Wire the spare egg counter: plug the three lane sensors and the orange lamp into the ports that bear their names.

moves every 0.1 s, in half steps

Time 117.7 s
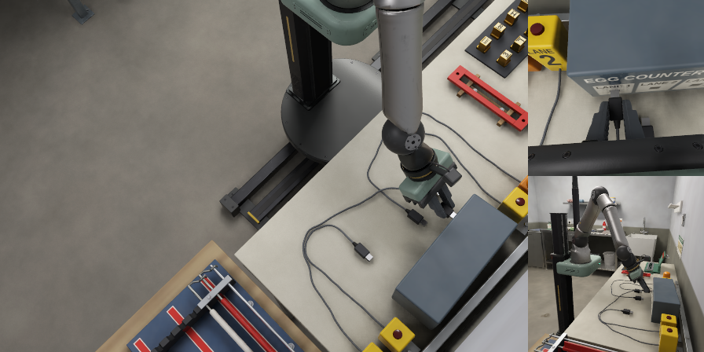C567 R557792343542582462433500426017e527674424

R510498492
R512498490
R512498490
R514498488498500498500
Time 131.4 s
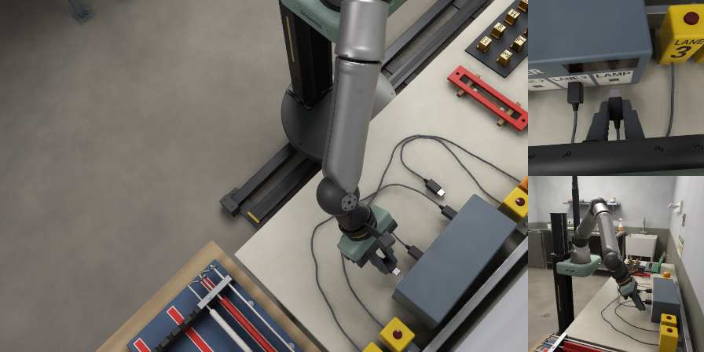C567 R526792315541583462432500427017e518690409

hold
R502502498500498500500
R506502496
R508502494
R508500492
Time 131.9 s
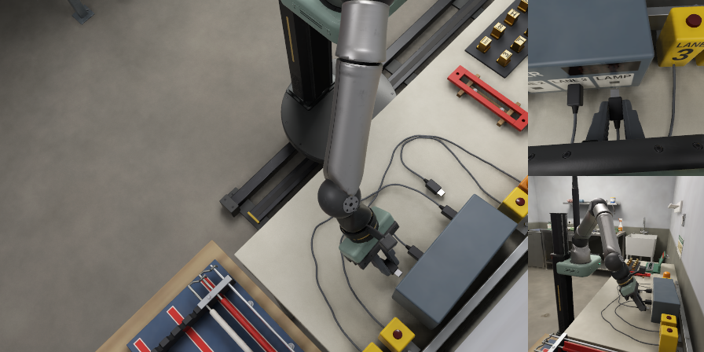C567 R527792314542583462433500426017e518691409

R508500492
R510500492
R510500492
R508500492
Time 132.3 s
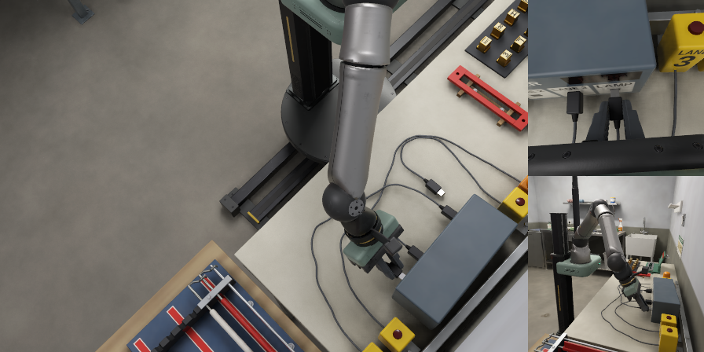C567 R529792312542583462433500426017e519692408

R508500494
R510500492
R512500490
R512500490
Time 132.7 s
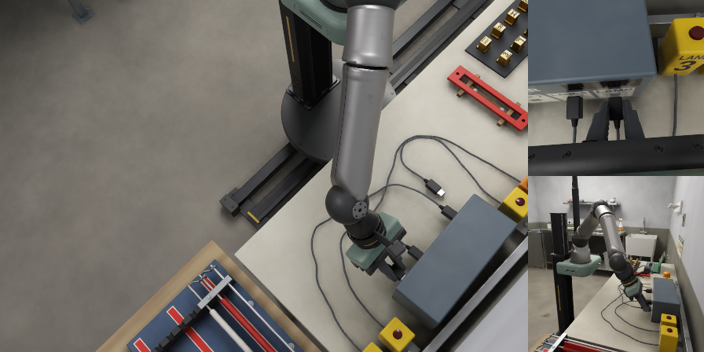C567 R530792311541583463433500426017e520693407

R514500488
R516500488
R516500488
R512500492
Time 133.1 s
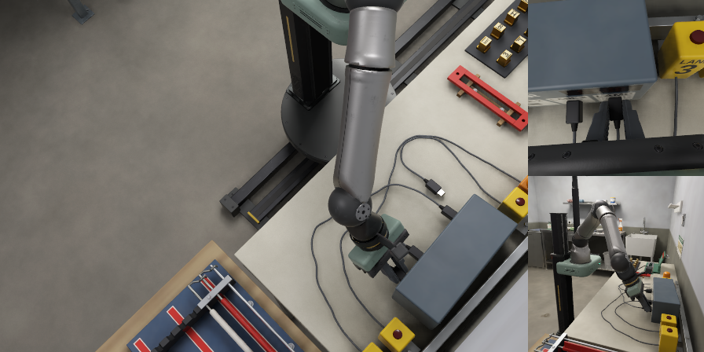C567 R531792311541583463433500426017e521694407

R510500494
R506500496
R502500500
R500500502
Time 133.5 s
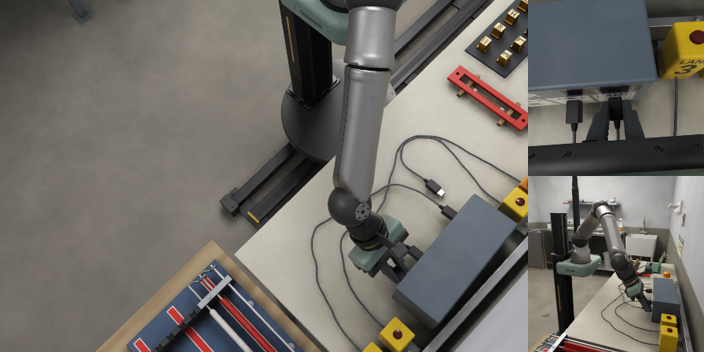C567 R531792311541583462433500426017e520693407

hold
hold
R500500502500498500519
hold
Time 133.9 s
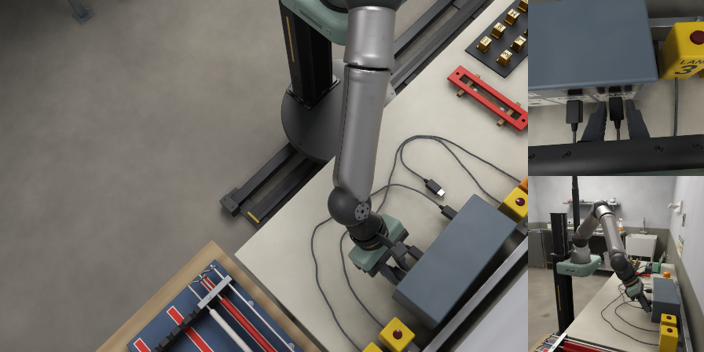C567 R531792311541583462433500426036e520693407

R500500502500500500500
hold
R496490508
R490470524
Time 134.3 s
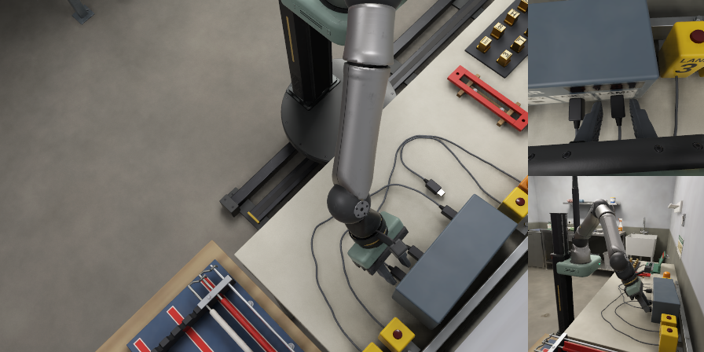C567 R530791312541583462433500426036e520692408

R501460546500502500500
R525468568500506500500
R547482581500510500500
R557494585502512502500
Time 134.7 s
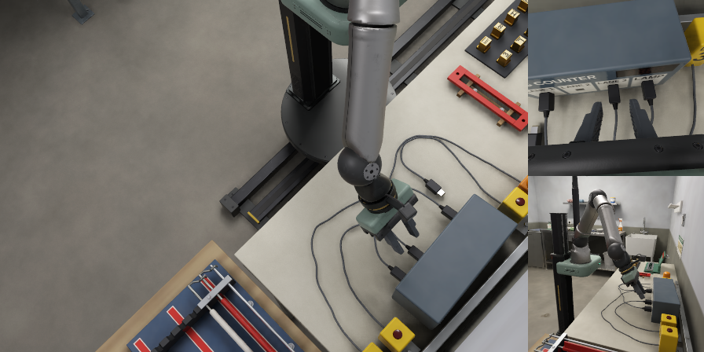C567 R537784328539583459429499430036e521679418

R559500583502512502500e529452554
R559504583502512500500e525458552
R555508585502512500500
R551512583502512500500
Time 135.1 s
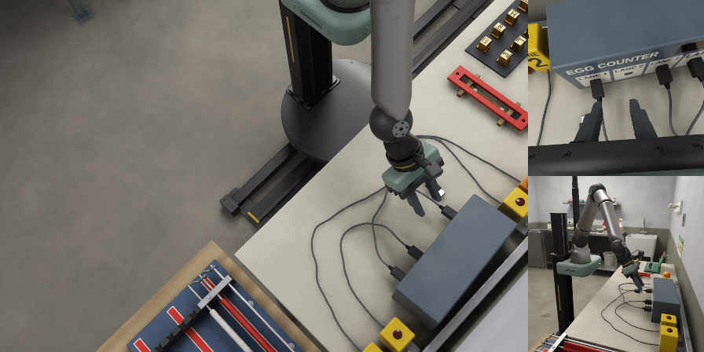C567 R549786346535583457422500437036e526670430

R545514573500510500500
R533512558500506500500
R519510538
R508506516502500500500
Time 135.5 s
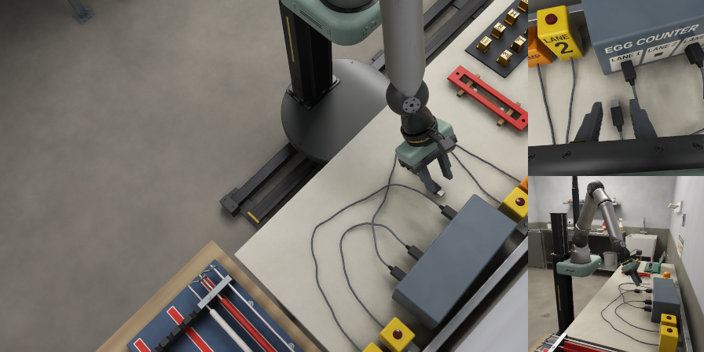C567 R555788357533583455420500440036e526666435

hold
hold
R500500500
R498506502500496500500
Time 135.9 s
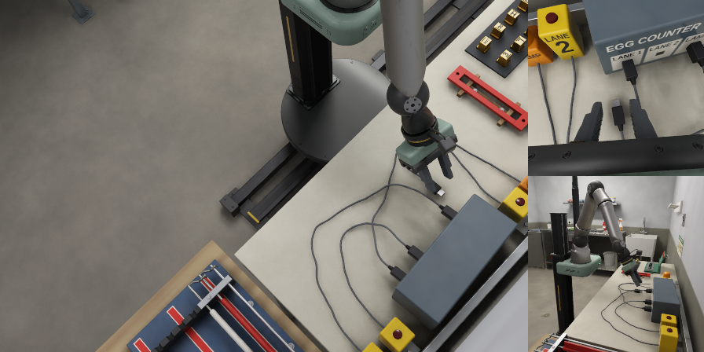C567 R555788357533584456420500440036e526666435

R496520504500488500500
R494532504500484500500
R494538504500484500500
R494536506500488500500
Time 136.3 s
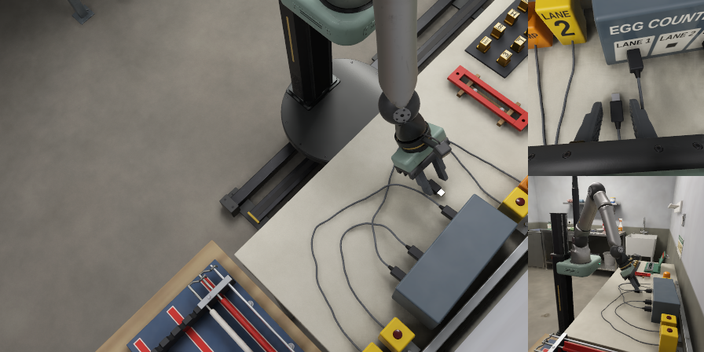C567 R554794358537584460426500432036e525669430

R496528502
R498518500
R500508500
hold
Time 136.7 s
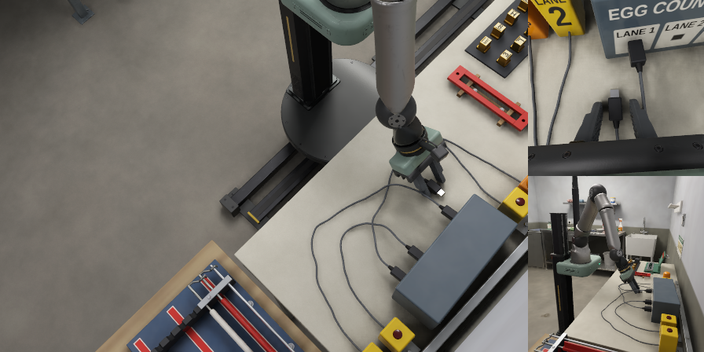C567 R554799358538584460428500431036e525671427

hold
R500502500500500500464
hold
hold
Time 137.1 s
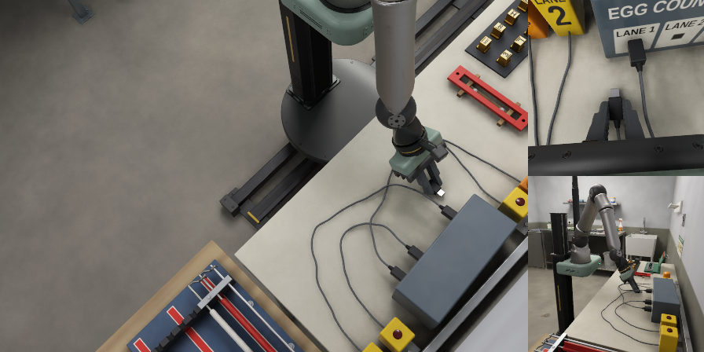C567 R554799359538584460428500431017e525672427

hold
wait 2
R502478500
R500456494
R490442480500498500500
